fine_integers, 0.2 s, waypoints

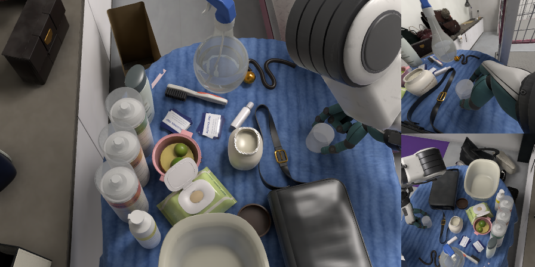R 488 -337 40, 9 -66 -74, -100 -5 -8, 27, tips 15 18 124, 15 75 126, 6 45 63, -10 43 56. Camera 799 -630 880, -38 5 -92, 14 99 0
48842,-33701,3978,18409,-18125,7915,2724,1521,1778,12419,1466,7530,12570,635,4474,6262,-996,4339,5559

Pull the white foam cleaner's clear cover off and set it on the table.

48922,-33737,3915,18281,-18245,7866,1259,1520,1982,12371,1515,7286,12520,637,4478,6256,-994,4251,5600
